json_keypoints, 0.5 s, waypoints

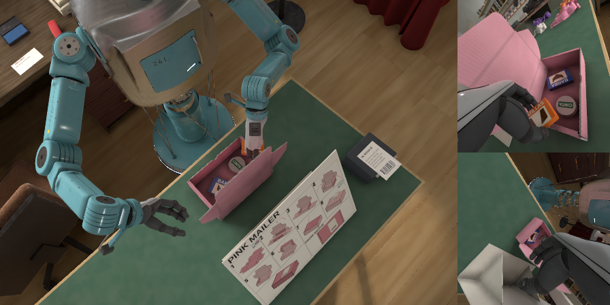R 619 -258 1060, 72 46 -53, -69 36 -63, 42, tips 15 18 125, 21 75 125, 5 75 125. L 503 51 913, -5 2 -100, -82 57 6, 43, tips 15 -16 124, 21 -74 126, 4 -75 125. Base. Camera 868 -186 1949, -35 15 -92, 57 82 -9
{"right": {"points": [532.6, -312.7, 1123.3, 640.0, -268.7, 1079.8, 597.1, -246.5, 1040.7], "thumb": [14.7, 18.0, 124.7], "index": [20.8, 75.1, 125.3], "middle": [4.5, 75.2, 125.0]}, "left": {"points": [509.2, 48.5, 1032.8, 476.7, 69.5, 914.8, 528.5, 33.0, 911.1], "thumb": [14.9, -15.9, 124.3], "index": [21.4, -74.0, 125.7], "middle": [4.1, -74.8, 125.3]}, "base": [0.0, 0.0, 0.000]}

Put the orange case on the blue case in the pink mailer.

{"right": {"points": [532.6, -312.9, 1123.2, 640.0, -268.7, 1079.7, 597.1, -246.5, 1040.7], "thumb": [14.8, 17.3, 124.6], "index": [20.8, 75.2, 125.2], "middle": [4.5, 75.3, 125.0]}, "left": {"points": [533.1, -94.4, 1036.3, 519.4, -73.4, 916.5, 545.5, -114.2, 916.1], "thumb": [16.0, -29.3, 122.6], "index": [21.1, -64.7, 124.2], "middle": [4.2, -70.3, 124.1]}, "base": [0.0, -0.1, 0.000]}
